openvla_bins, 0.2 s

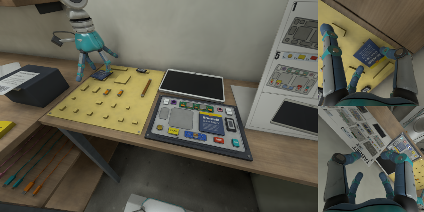R 259 -253 75, 27 64 72, -94 1 35, 60, tips 0 -37 123, 36 0 123, 0 36 123, -36 0 123. L -224 -141 456, 0 70 72, -89 -32 32, 54, tips 0 33 123, 90 0 114, 0 -34 123, -96 0 108. Base. Head 13 46. Camera 259, 0 -70 -72

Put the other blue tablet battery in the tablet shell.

128 128 128 128 128 128 121 128 128 128 128 128 128 128 128 128 128 128 128 128 132 132 128 128 128 107 128 128 128 128 128 128 128 128 128 128 128 128 128 128 128 128 128
